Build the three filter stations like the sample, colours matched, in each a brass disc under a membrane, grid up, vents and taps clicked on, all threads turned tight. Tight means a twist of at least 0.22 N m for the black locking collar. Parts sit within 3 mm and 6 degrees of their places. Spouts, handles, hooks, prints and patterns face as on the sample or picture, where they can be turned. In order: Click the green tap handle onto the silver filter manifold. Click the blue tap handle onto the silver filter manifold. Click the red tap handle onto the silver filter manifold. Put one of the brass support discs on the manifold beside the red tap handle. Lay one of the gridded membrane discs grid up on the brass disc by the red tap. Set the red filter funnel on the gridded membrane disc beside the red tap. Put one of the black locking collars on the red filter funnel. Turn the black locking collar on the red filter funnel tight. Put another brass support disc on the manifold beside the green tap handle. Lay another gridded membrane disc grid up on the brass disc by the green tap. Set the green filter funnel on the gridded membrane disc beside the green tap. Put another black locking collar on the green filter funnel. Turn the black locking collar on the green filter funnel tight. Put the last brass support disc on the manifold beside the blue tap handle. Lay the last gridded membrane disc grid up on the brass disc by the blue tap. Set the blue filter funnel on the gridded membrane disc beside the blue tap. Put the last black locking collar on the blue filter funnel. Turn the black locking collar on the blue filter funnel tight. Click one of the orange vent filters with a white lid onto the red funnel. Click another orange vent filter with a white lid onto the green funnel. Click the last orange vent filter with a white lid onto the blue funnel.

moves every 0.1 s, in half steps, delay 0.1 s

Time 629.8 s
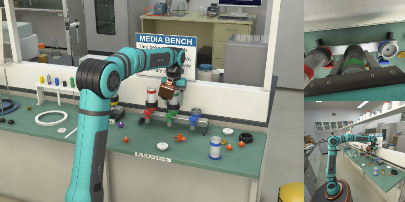C522 R525671648500600500597500477059

R500500500500410500509
R498500499500372500500
R498496496500362500500
R498494496501360498500
R498494499501360498500
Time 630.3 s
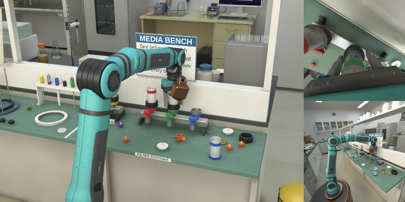C522 R525671648500600499589500545068

R498494499500360500500
R498494499500360500500
R498496499500360500500
R497496497500368500500
R497496497500406500500
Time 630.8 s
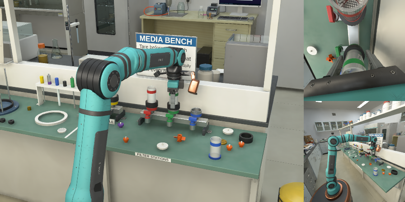C522 R525671648500600500508500600068

R497496497500450500500
R498498499
hold
hold
hold
R498496499501544498460
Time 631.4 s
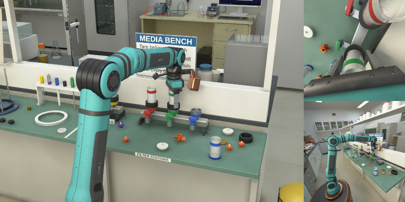C522 R525671648500600499476501597068

R498496499501590498460
R498498499500626500460
R498498499500638500490
R498498499500640500490
R498498499500640500490
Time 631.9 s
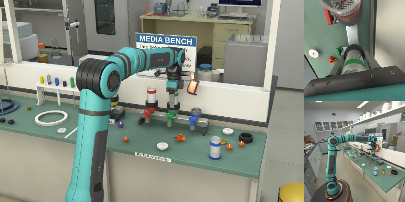C522 R525671648500600500535500594059

R498498499500640500500
R498498499500638500500
R498496499500638500500
R498496499500632500500
R498496499501594498500
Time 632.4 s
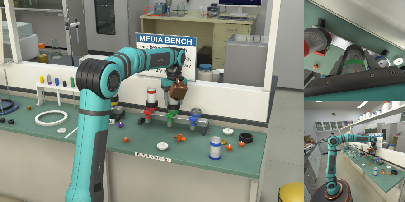C522 R525671648500600500598500520058

R498496499500552500500
hold
hold
hold
hold
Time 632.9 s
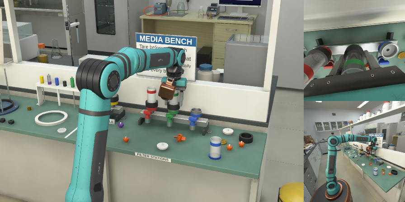C522 R525671648500600500597500478058

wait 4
R498494499501454498510
R498494499501408498500
R498496499500372500500
R498498499500364500500
R498500499500362500500
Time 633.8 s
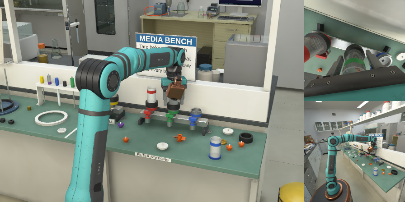C522 R525671648500600500596500527069

R498498499500360500500
R498496499501360498500
R498496499501360498500
R498498499501362498500
R498498499500368500500
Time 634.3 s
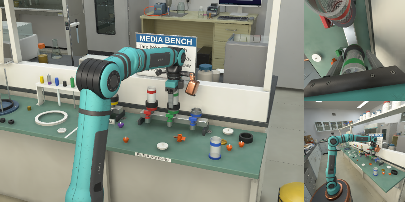C522 R525671648500600500527500596069

R498498499500406500500
R498498499500450500500
hold
hold
hold
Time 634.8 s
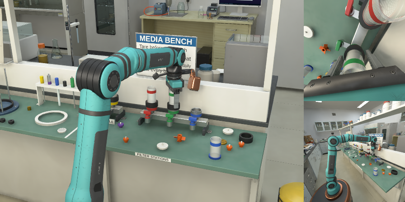C522 R525671648500600500476500597068

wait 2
R498496499500544500460
R498496499500590500460
R498496499500626500460
R498496499500638500490
R498496499500640500490
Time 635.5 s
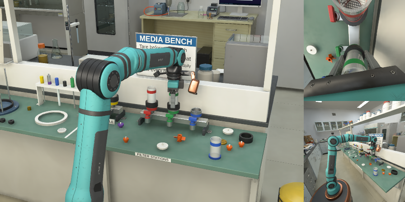C522 R525671648500600500525500597059

R498496499500640500490
R498496499500640500500
R498496499500638500500
R498496499500638500500
R498496499500632500500
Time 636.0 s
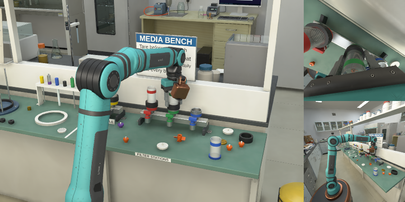C522 R525671648500600500596500529059

R498496499500594500500
R498496499500552500500
hold
hold
hold
